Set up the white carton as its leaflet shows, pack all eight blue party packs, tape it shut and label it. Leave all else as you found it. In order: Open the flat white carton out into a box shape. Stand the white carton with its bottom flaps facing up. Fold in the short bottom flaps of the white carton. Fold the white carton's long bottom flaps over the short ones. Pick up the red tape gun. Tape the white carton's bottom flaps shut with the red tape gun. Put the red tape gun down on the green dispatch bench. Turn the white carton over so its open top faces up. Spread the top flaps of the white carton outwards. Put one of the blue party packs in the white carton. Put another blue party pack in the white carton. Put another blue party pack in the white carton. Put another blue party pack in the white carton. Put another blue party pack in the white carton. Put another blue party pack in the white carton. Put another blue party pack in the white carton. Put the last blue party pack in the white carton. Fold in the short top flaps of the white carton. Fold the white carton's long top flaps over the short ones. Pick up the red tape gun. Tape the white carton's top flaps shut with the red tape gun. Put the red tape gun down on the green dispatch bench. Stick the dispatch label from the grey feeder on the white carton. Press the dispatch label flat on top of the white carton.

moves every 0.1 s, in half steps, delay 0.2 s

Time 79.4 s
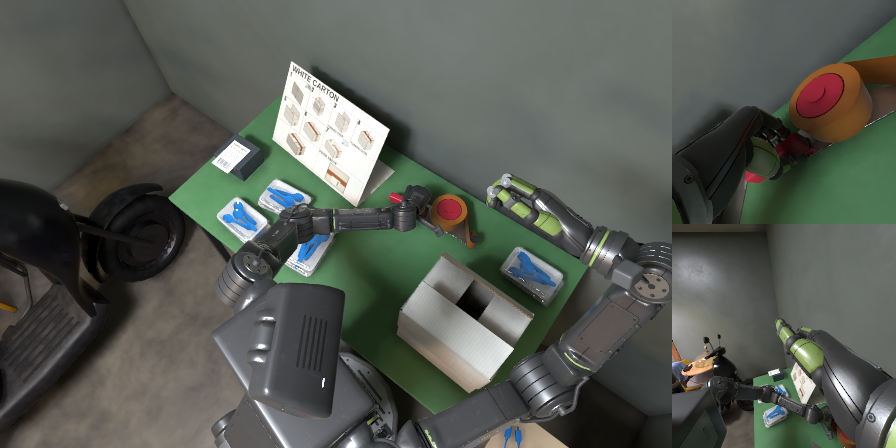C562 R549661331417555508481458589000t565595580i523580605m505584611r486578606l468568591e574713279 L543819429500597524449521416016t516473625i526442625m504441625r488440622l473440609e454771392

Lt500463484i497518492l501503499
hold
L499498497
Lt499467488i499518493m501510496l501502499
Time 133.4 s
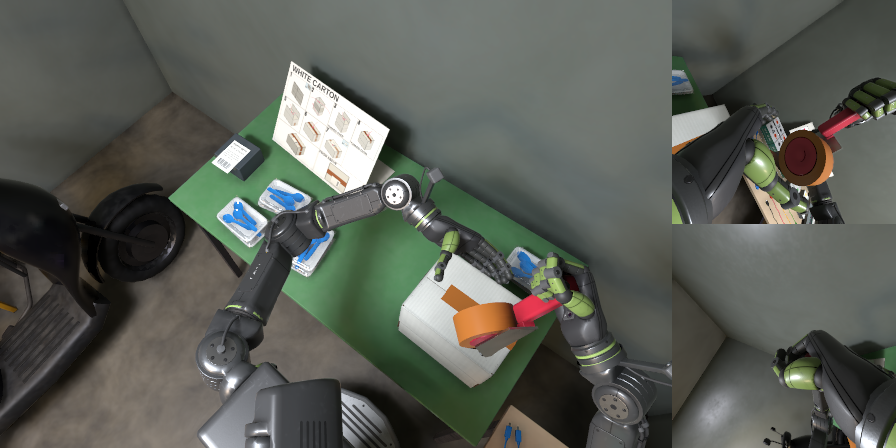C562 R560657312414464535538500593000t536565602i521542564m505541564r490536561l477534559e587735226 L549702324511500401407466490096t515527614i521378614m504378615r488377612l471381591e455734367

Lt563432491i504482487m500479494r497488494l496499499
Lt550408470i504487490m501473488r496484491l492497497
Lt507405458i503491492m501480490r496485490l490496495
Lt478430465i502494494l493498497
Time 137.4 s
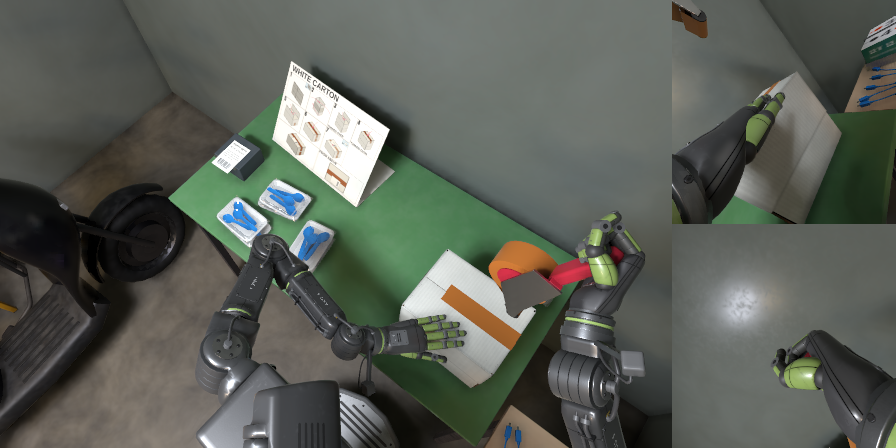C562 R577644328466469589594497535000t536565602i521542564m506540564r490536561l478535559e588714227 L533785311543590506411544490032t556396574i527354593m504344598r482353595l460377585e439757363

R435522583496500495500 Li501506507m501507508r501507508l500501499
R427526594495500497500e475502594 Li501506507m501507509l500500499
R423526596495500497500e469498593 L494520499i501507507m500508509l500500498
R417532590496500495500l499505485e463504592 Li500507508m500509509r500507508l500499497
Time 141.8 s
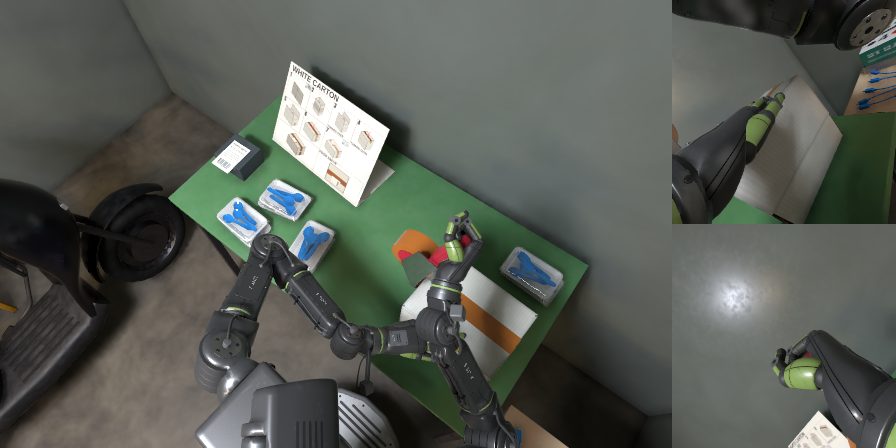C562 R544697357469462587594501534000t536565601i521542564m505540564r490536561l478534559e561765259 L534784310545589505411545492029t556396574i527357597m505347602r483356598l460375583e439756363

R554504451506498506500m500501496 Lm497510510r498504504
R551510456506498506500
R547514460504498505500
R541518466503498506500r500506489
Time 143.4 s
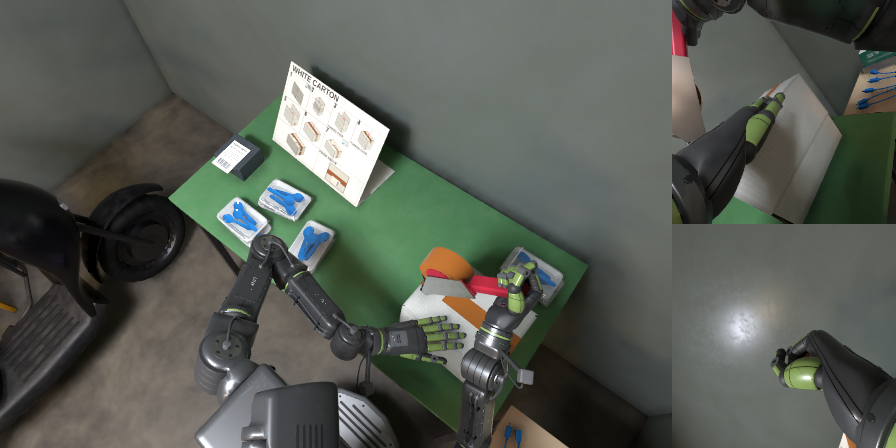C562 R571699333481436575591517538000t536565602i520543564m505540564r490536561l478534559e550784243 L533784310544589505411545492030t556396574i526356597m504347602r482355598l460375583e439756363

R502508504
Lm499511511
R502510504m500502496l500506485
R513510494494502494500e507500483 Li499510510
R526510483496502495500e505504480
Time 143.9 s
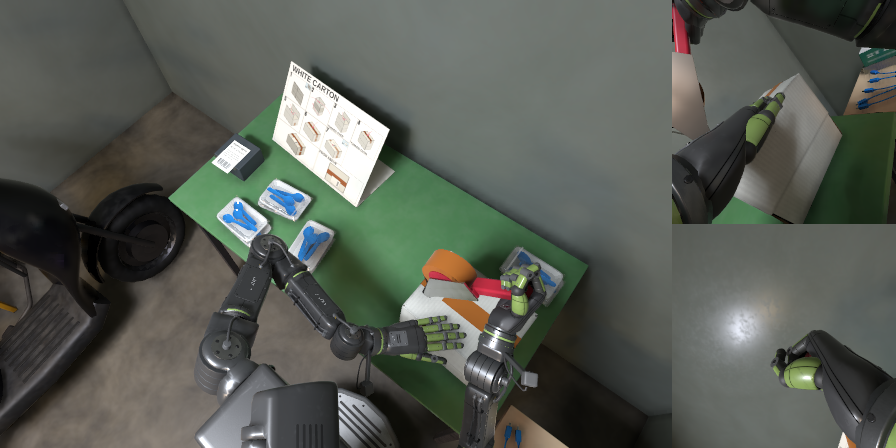C562 R572699333481436575591517538000t536565602i521542564m505540564r490536561l478534559e551784241 L533784310545589505411545492030t556396574i526356597m504346602r482355597l460375583e439756363

R536512475498500496500l499506485
R542516467498500499500
R551520460500500500500m500501496
R556522456502500501500
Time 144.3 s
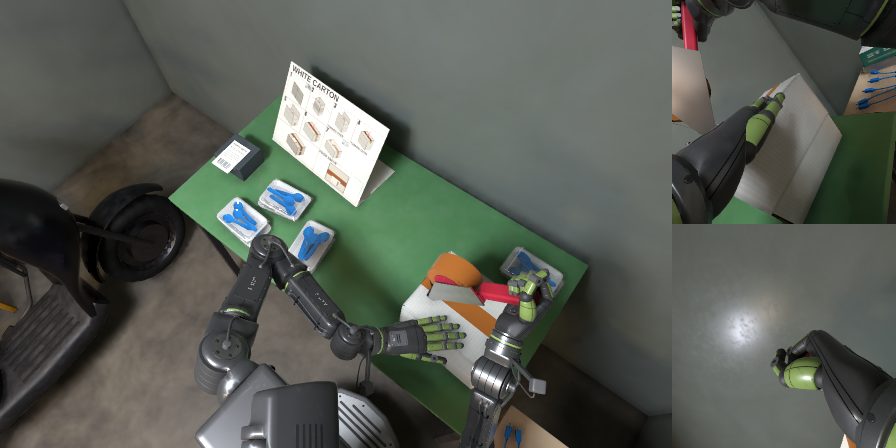C562 R576700329482435574591518538000t536565602i521542564m505541564r490536561l478534559e550785239 L533784310545589505411545491030t556396574i527356596m504346602r482355597l460375583e439756363

R559524454502502501500 Li499510511r500504505
R563526451502502501500e517498436
R567528449502500501500e519494428 Li499511511
R569528445502500501500e525488422 Li499513512
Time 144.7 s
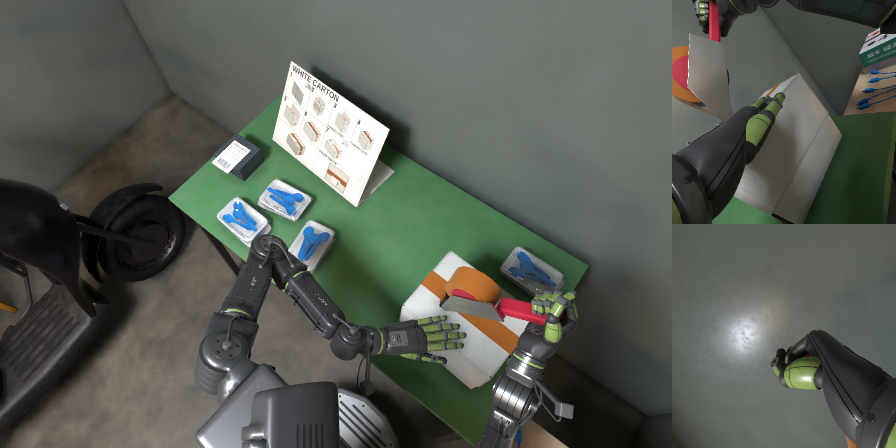C562 R589703317487430570589522539000t536565602i521542564m505540564r490536561l478534559e552787227 L533784310544589505411545491030t556396574i527356597m504346602r482355597l460375583e439756363

R565526448498502499500 Lr500504504
R562522453497502498500 Li499511510
R561520455495502497500m501501496r500506489
R558518455496500495500i500503494
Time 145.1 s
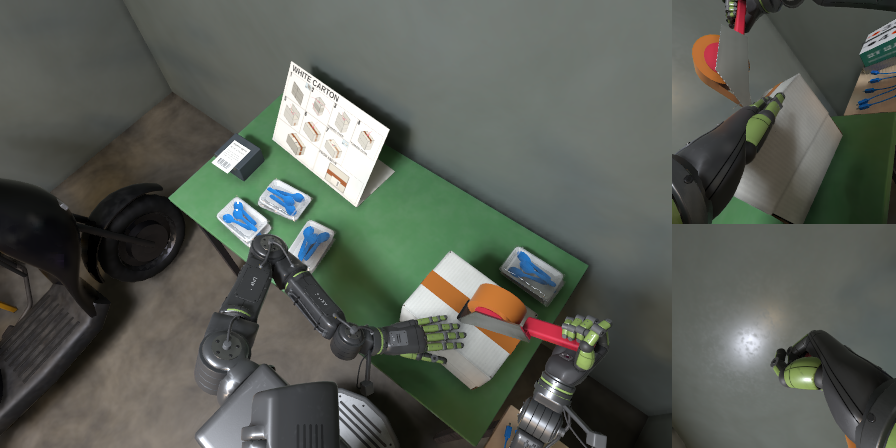C562 R601706307491425566588525541000t536565602i521542564m505540564r490536561l478534559e555786218 L534784310545589505411545491029t556396574i527357597m504347602r482355598l460375583e439757364

R556518456496500495500 Lm498511511
R556518456493502496500 Li499510510
R555518458493502496500
R553518461494500494500m500502496
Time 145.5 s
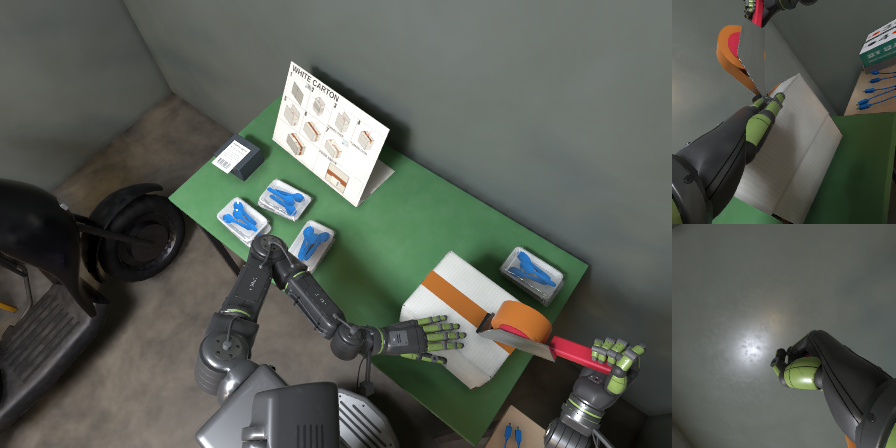C562 R614708296494423563587527542000t536565602i521542564m506540564r491536561l478534559e559781206 L534784310545589505411545491029t556396574i527357597m504347602r482355598l460375583e439757364

R545518466494500494500t498502499i501502494
R538516471494502494500r499506489
R532508477497502498500
R530502480497502501500m499502496 Li499510510
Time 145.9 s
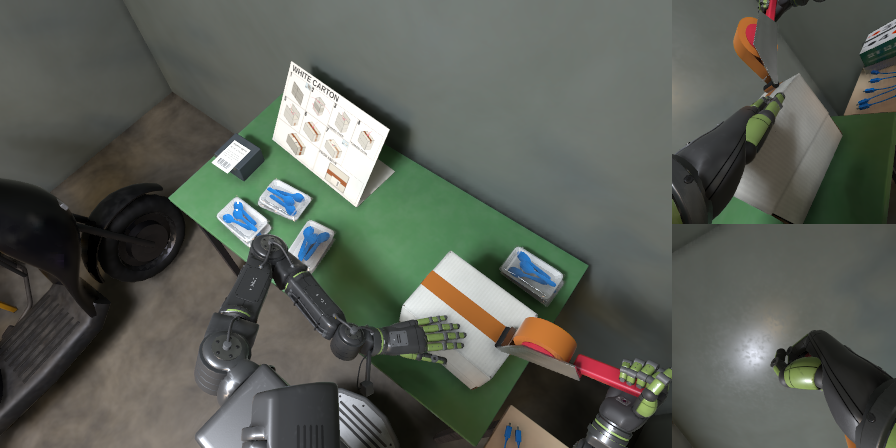C562 R625710287496421561586529542000t536565602i521542564m506540564r491536561l478534559e563775195 L534784310545589505411545491030t556396574i527357597m504347602r482355598l460375583e439757363

R527504481499500502500t498503498e514466469
R525508480502500501500e511468469 Lm498511511
R514514487503500502500e504484481 Lr500503503
R501522498
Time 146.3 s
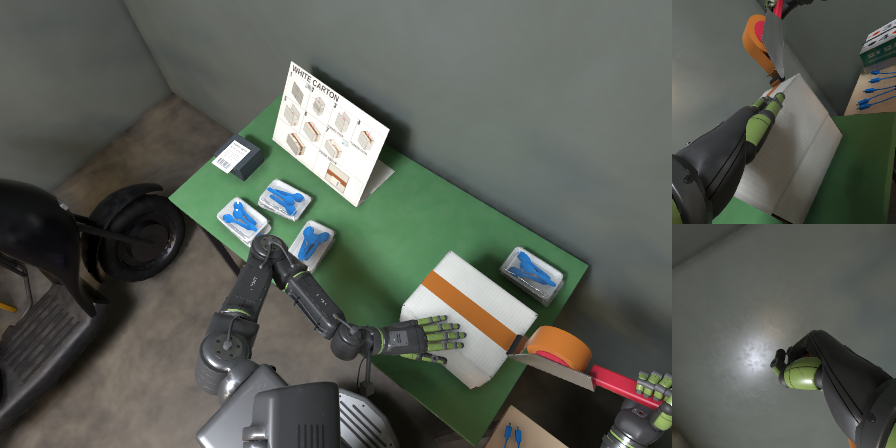C562 R631712281499420560585531542000t536564602i521542564m505540564r490536561l478534559e564771190 L534784310545589505411545491030t556396574i527357597m504347602r482355598l460375583e439757363

R490514508502500504500i500503493
R486502513505500507500m501502496 Lm499511511
R487494511508500510500t498504498
R489498510509500512500 Lr501503504
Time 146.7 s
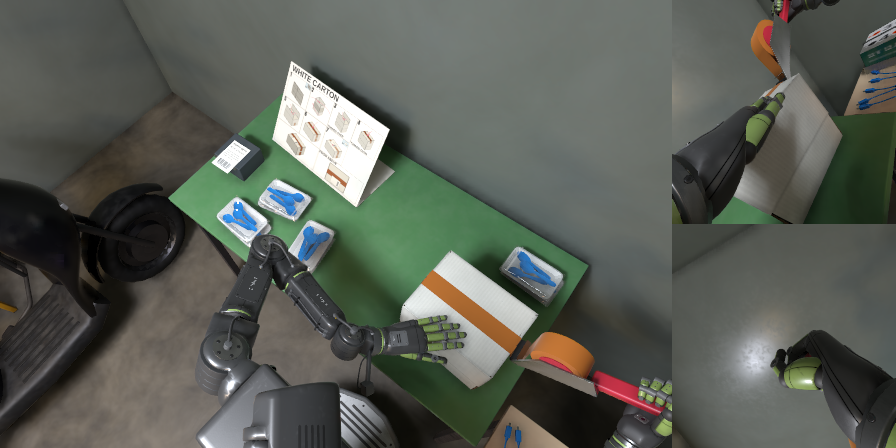C562 R633716280499420559585530542000t536565602i521542564m505540564r490536561l478534559e565769188 L534784310545589505411545491030t556396574i526356596m504346602r482355597l460375583e439757363

R492506507509498512500
R495518504509498512500 Lm501512510
R495526504 Li501511510
R497532505 Li502511510m502512510r502503503
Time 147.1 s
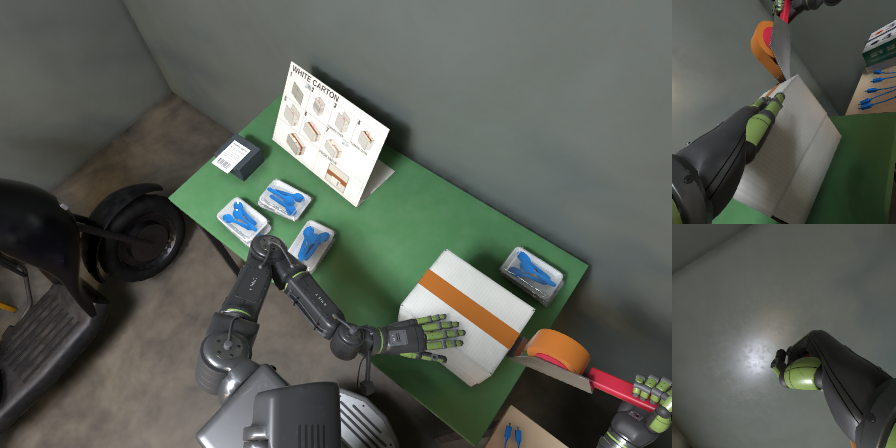C562 R631717281500419559585530542000t536564602i520542565m505540564r490536561l477534559e563771189 L533784311545589506411545490030t556396574i525356597m503346602r481355597l460375583e438757363

R497532505t499505497i501504493 Lm502511510
R496526507 Li502511511m502510510
R496520507 Lm502509510r502503503
R497514505
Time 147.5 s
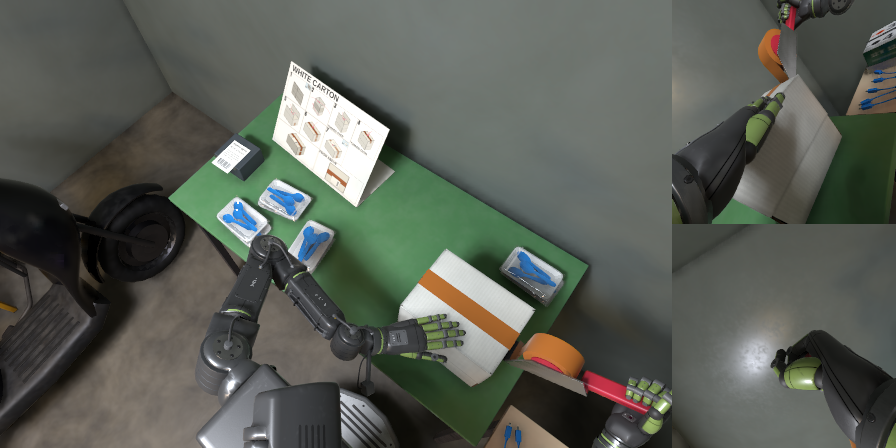C562 R631724281500419559585530543000t536565602i520542565m505540564r490536561l477534559e562771188 L534784311545589506412545489029t556396574i526357597m503348602r482355598l460375583e438757363

R495506504 Li502510510m502510511r502503503
Rt498505497 Lm502511511
Rm500502495 Lr502503504
Ri501504492
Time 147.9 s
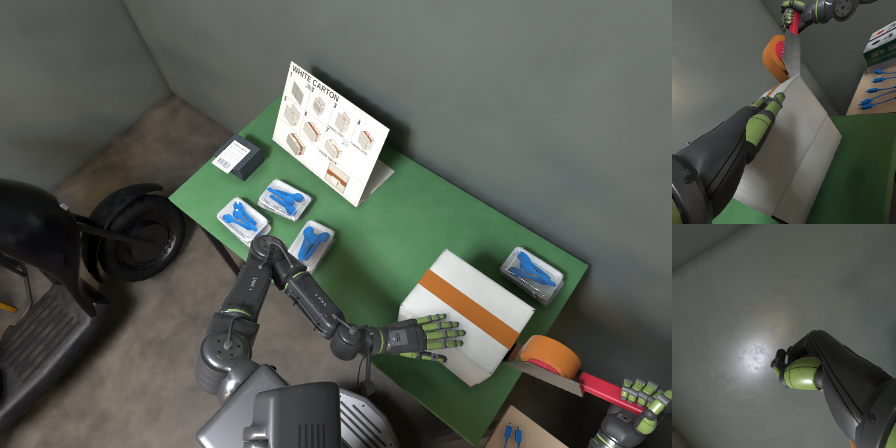C562 R631728281499419559585530543000t536565602i520542565m505540564r490536561l477534559e562771187 L534784311545589506412545489029t556396574i526357597m504347602r482355597l460375583e438757363

R493492508r500506490
R479474520502500504500
R461456535494500494500
R449444547488500488500 Lr502503503
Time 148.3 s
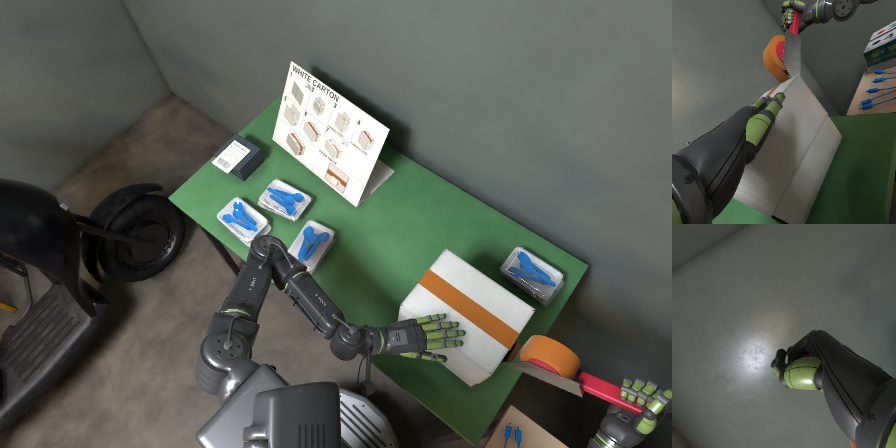C562 R631727281499420559585530542000t536565602i521542565m505540564r490536561l477534559e562772187 L534784311545589506412545489029t556396574i527357597m504347602r483355598l460375583e438757363

R443442550487500486500t499506497
R440446551487500486500
R440452551487500486500 Lr501503503
R442456552487500486500
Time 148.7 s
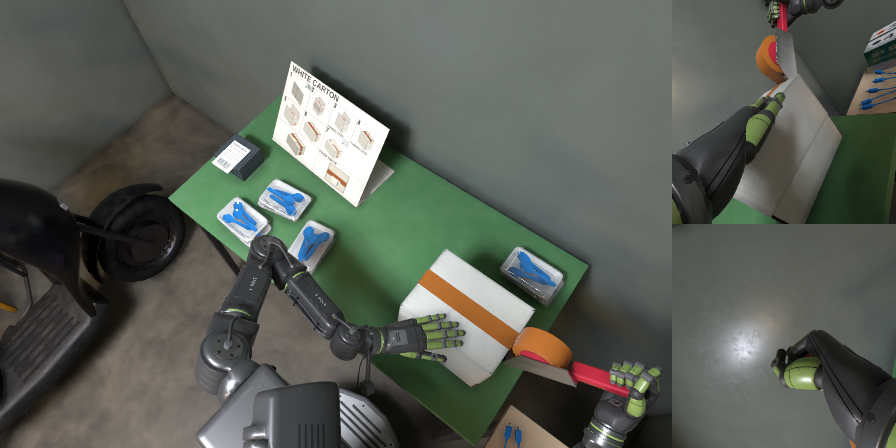C562 R620718291486430570590521539000t536565602i521542565m505540564r490536561l477534559e564770189 L533784311545589506412545489029t556396574i527357597m504347602r483355598l460375583e438757363

R448462546488500488500t498505497
R472466523492500490500
R500464500494500494500i501505492 L496520500
R511450490496500495500 L493504505m501510510
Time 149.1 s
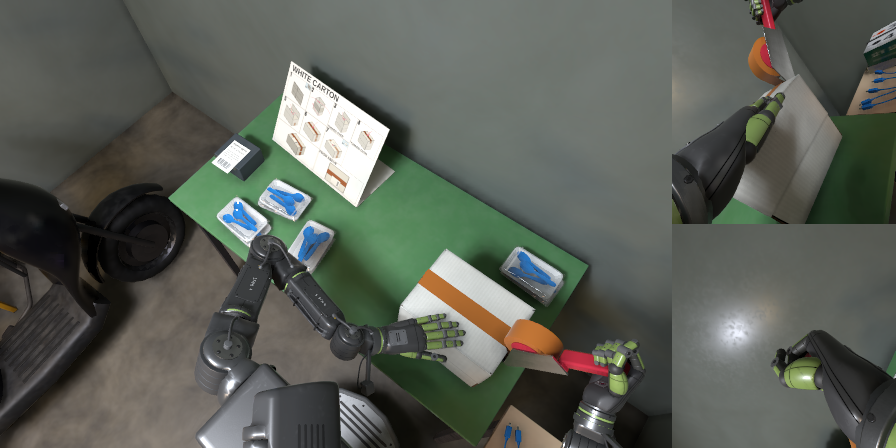C562 R610711300476445580592512536000t536565602i521542564m505540564r490536561l477534559e567769193 L533784311545589506412545489029t556396574i527357597m504347602r483355597l460375583e438757363

R503436495494500494500 L493486512
R490416506492500493500e534446506 L492462521
R479400516492500493500r499506489e538440515 L489444526i498507506r499499499
R477398516492502493500 L489442523i498499499m499501501r499497497
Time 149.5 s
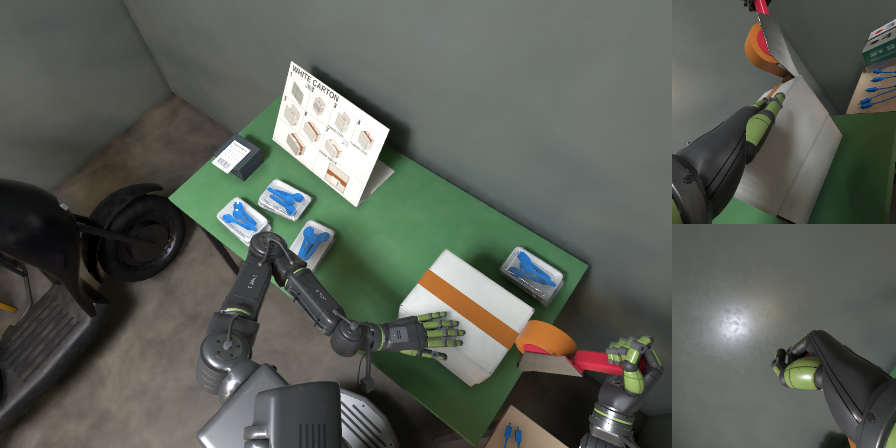C562 R611700299473450582593508536000t536565602i521542564m505540564r490536561l478534559e573759191 L533781312542591505410542490025t556396574i529362602m506352607r484358600l460375583e439755364

R479410513492502493500 L491454516i499493493m499493493r499497497
R484432507494500494500i501504492 L494474506i499491492m499492492
R489452503m501501495 Li500493493m499492492
R495474501498500499500
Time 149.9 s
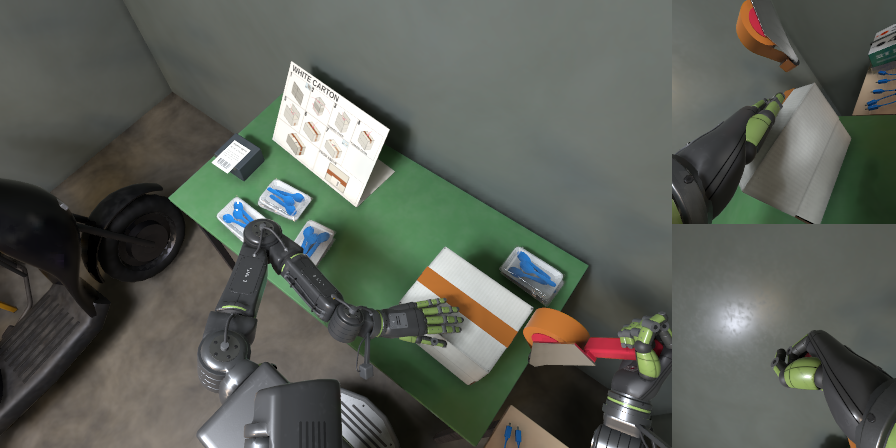C562 R607681303470456585593504535000t536565602i521542564m505540564r490536561l478534559e580746194 L531772317539592505409539489024t556396574i527362602m505352608r483355598l460375583e438746368

hold
L497498501
hold
Rr500506489
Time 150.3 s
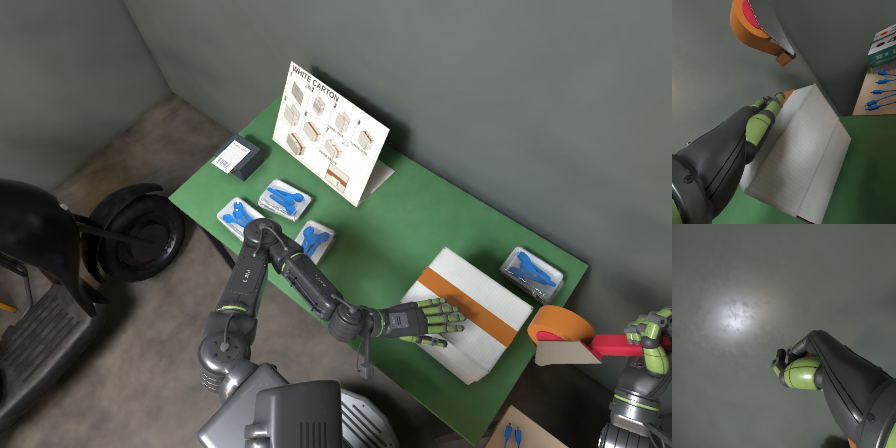C562 R607677303469458585593503535000t536565602i521542564m506540564r490536561l478534559e582742195 L531771317539592505409539489030t556396574i527356597m504346602r483355597l460375583e438745368

Rm500502496
Lt513509503i499502502m500501501
Lt529537517i497506506m500505503r500502502l501501501
Lt523571533i495508507m500515506r502504503l503501501
Lt490597538i495509507m500520505r504510506l507500501
Lt444603522i497508505m499513502r504509504l508499499
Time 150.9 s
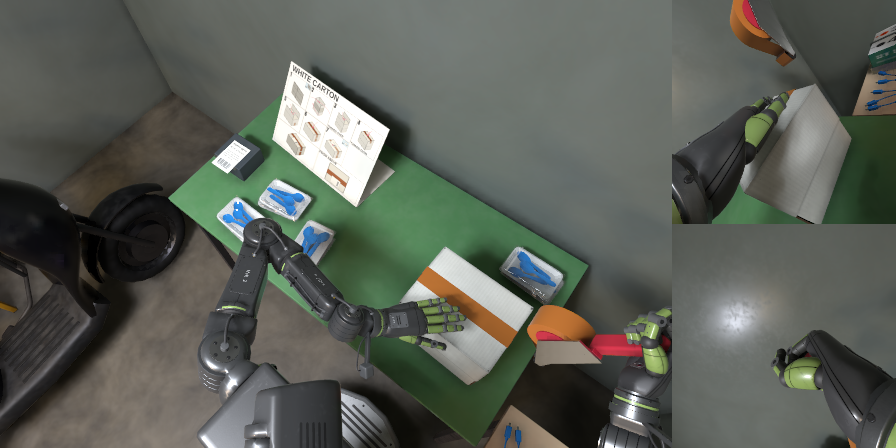C562 R607677303469458585593503535000t536565602i521542564m506540564r490536561l478534559e582742195 L531771317539592505409539489037t568405579i526359599m505348603r483355598l460375583e438745368

Rt498504497 Lt438575503i499506503m499505499l506499500
Lt456540492m500503499r501503500
Lt480518490r501503501
Lm500503500
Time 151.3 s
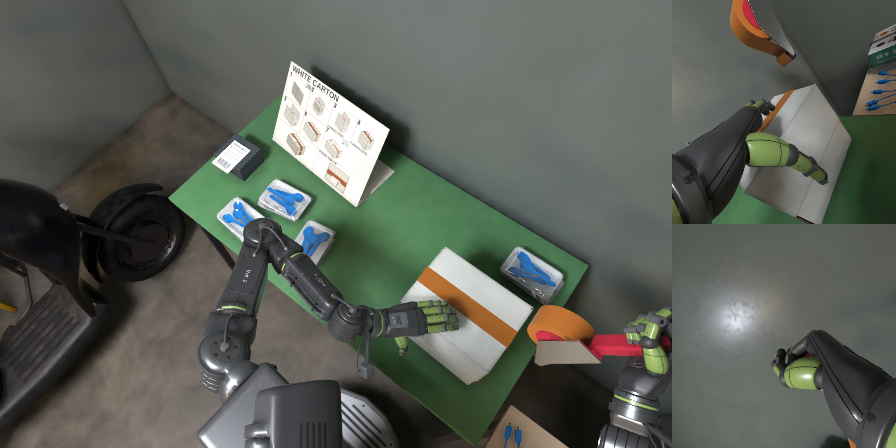C562 R607677303469458585593503535000t536565602i521542564m506540564r490536561l478534559e582742195 L531771317539592505409539489096t537519616i521369607m504366608r487366604l468375583e438745368

Lt495504496r500502501
R493494500 L497496501497500501500t497497502i500505504m500505504r500506505l502504505
R479488504500492500500 L502482504489500503500t498495504m500505505
R463482508498482499500 L508466507479500504500i500504504r500505505
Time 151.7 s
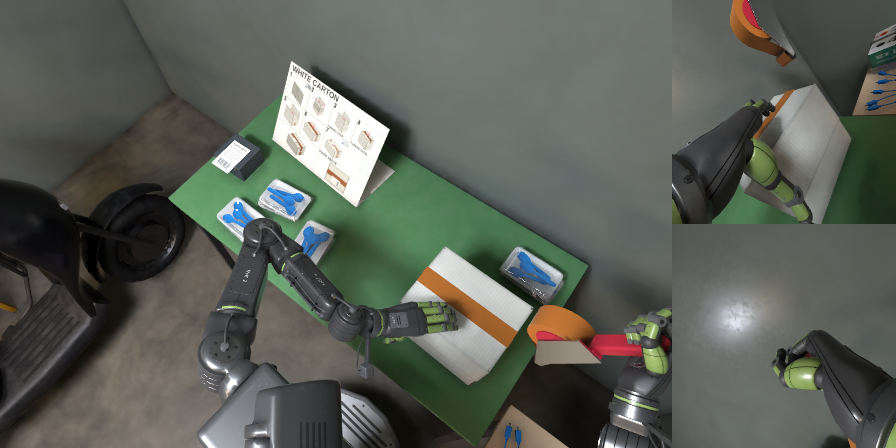C562 R607677303469458585593503535000t536566601i521542564m506540564r490536561l478534559e582742196 L531771317539592505408539489096t516536607i521371607m504370608r488369605l470377586e438745368

R451476508498476499500 L508454510471500506500t500497503i500504503m500505504r500505504e494460510
R446474510498474499500 L510448511467500509500t500497502i500504503m500504503e493456512
R446470510498474499500e506462501 L510444511464500507500t500497502e493462508
R438468515498468499500e511496529 L514440513458500508500t500499500i500501500m500501500
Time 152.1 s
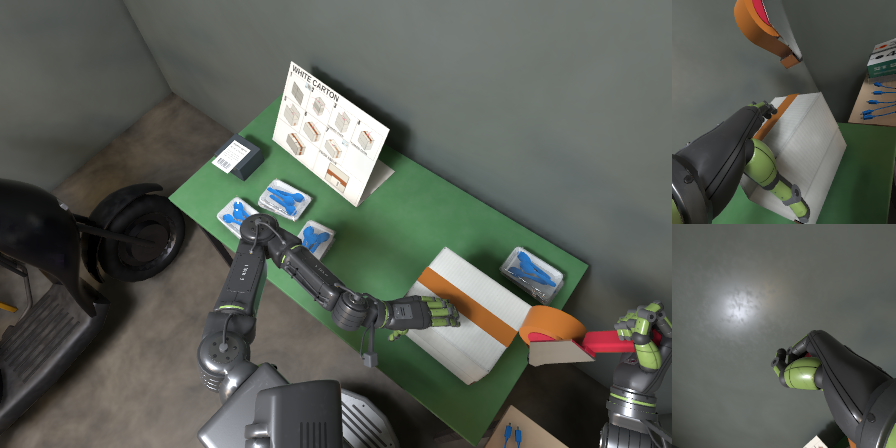C562 R600674305459459581589502546000t536566601i521542564m506540564r490536561l478534559e583736193 L533766317535593492407534485096t515532611i521376611m504375613r488375610l472382592e437740370

R425466521498460499500t498503498e514524559 L515432514455500510500t500492504i500504502m500503501
R415460522499456497500l499506486 L519424516449502512500t500499500i500499499m500501500
R406456522498452496500 L519420516444502513500t500494503i500502501m500502501
R406456522498452496500t498503499m500502496 L520418514439502513500t500489506i500505503m500504502
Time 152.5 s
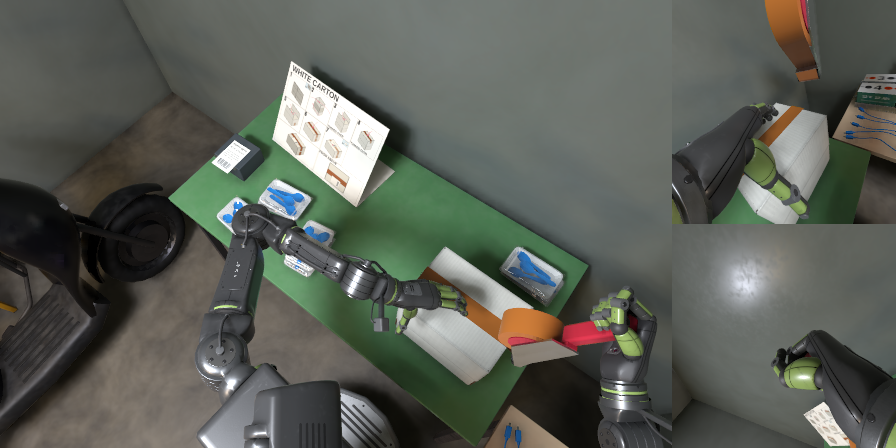C562 R584667308437460567572501569000t536566601i521542564m506540564r490536561l478534559e586735203 L537751319528587460405519476096t515526614i521380614m504379615r488378612l472382592e436730372

R413460519498456496500 L519416511439500513500t501484508i500509504m500505502
R431468515499466497500 L519418511441500514500t501486506
R450476510498476499500 L519418511441502514500t500511494i500494498m500495498
R469486505498486499500 L519420511442502512500m500494498
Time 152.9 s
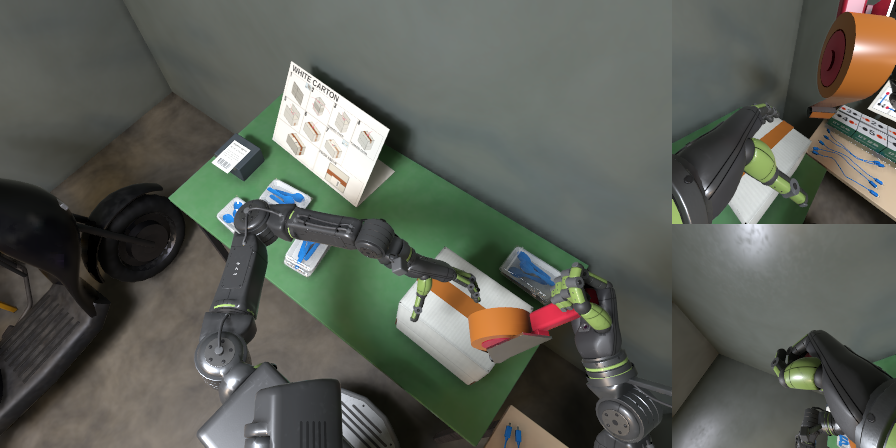C562 R567660311419463545548500588000t536565602i521542564m505540564r490536561l477534559e587736217 L541735321520568430404500473096t515517619i521384616m504383617r488378612l472382592e439729372

R486492501 L520420509442502512500
L519424507444502513500
Rr499506489 L518430506446500513500
Rl500506485 L513444505457500510500
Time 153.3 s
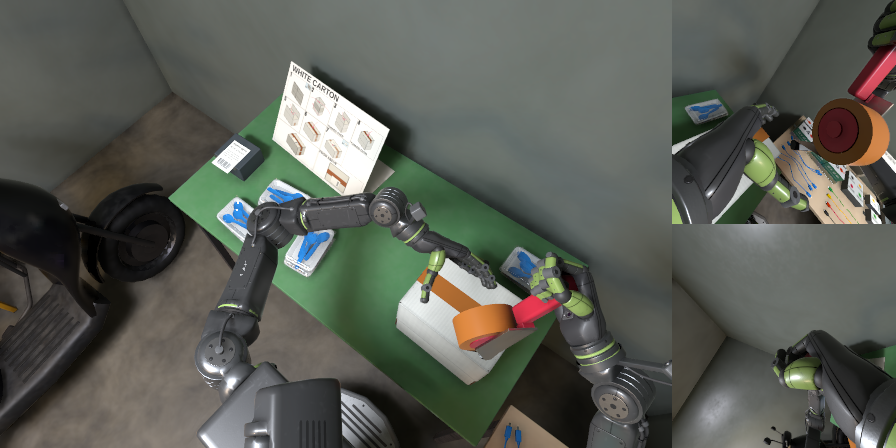C562 R559657312413464535537500593000t536565602i521542564m505540564r490536561l477534559e587735225 L545716323514534407404480479096t515526615i521379615m504378615r488378612l472382592e447730370

L509458505468500507500
Rt499504498 L503474502482500503500
hold
hold
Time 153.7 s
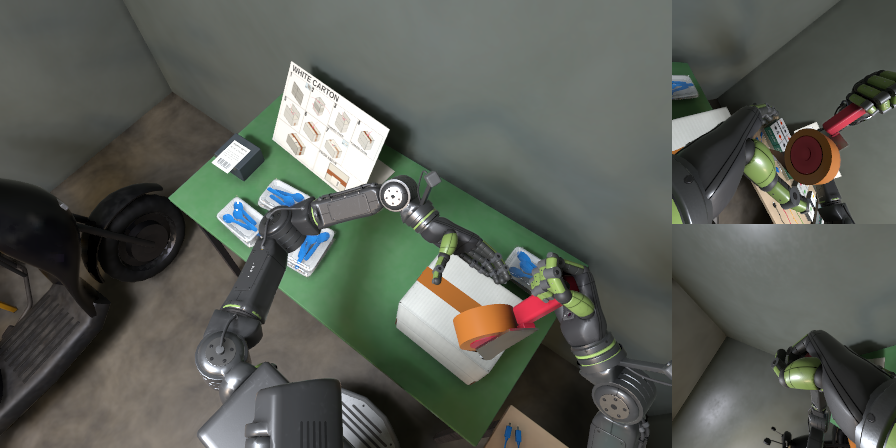C562 R560657312414464535537500593000t536565602i521542564m505540564r490536561l478534559e587735225 L549703324511503401406467488096t515526614i521379614m504378615r488378612l472382592e453731368

L496498500500500500500
hold
L498498496
L500502479496502500500e503500499
L504506461493502500500t500500501i500501501r500502501l500501501e506506497
Ri500504492 L505506452493502500500t500496502i500503501m500501500
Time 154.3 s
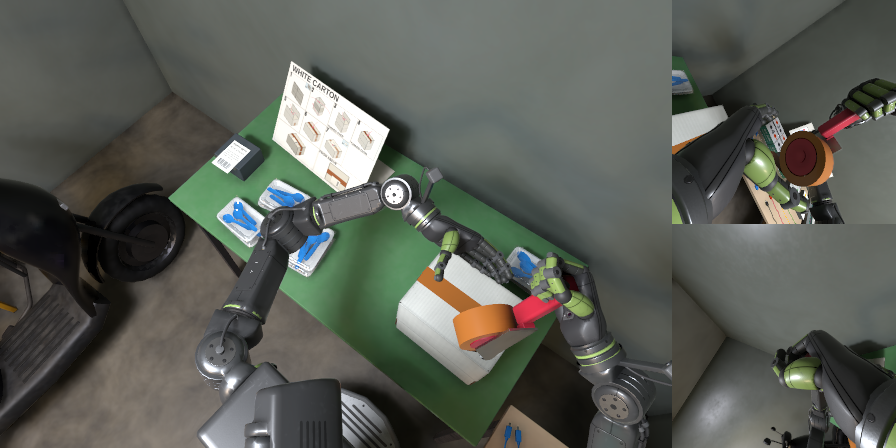C562 R560657312414464535537500593000t536565602i521542564m505540564r490536561l478534559e587735224 L549702324511500401407466489096t515526614i521379614m504378615r488378612l472382592e453732368

Rr500506489 L504502449494502499500t500500501i500501501m500501500
L503500451i500501501m500502502
L501498454
Rt498505497i501504492 L500496461m500501501
